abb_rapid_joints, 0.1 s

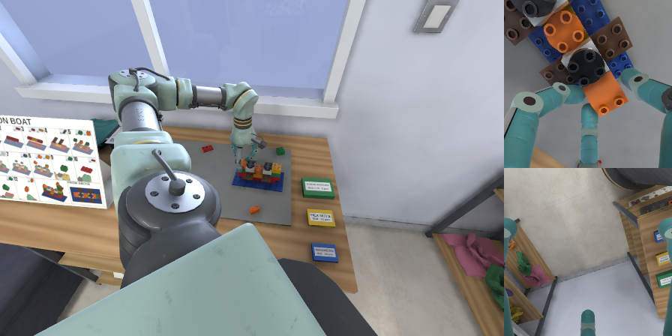R joints 113 35 -79 105 -116 136 114, 426 -153 383, 0 0 -100, 0 100 0, 142, tips 0 -82 147, 71 41 147, -71 41 147. L joints 68 92 -84 100 -116 92 -154, 316 560 83, -6 -6 -100, -69 -71 8, 32, tips 0 45 149, 10 -6 144, -13 -5 144. Torso joints 335. Base. Head 59 46. Camera 66 71 611, 35 60 -72, 86 -51 0
T_ROB_R: MoveAbsJ [112.7,35.0,-79.4,104.9,-116.3,136.4,114.1], vmax, fine, tool0;
T_ROB_R: g_MoveTo 142.1;
T_ROB_R: Set_thumb [0.0,-81.8,146.7];
T_ROB_R: Set_index [70.7,40.8,146.7];
T_ROB_R: Set_middle [-70.7,40.8,146.7];
T_ROB_L: MoveAbsJ [67.9,91.8,-83.5,100.3,-116.0,92.4,-153.8], vmax, fine, tool0;
T_ROB_L: g_MoveTo 31.5;
T_ROB_L: Set_thumb [0.0,45.5,149.0];
T_ROB_L: Set_index [10.3,-6.0,143.7];
T_ROB_L: Set_middle [-12.8,-5.4,143.8];
Set_torso [335.2];
Set_base [0.0,0.0,0.0];
Set_head [59.3,46.0];

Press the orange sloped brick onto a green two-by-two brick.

T_ROB_R: Set_index [70.7,40.8,146.8];
T_ROB_L: MoveAbsJ [67.9,91.8,-83.5,100.3,-116.1,92.3,-153.7], vmax, fine, tool0;
T_ROB_L: g_MoveTo 45.4;
T_ROB_L: Set_thumb [0.0,52.5,148.0];
T_ROB_L: Set_index [17.3,-10.0,142.7];
T_ROB_L: Set_middle [-18.8,-10.4,142.8];
Set_base [0.0,0.1,0.0];
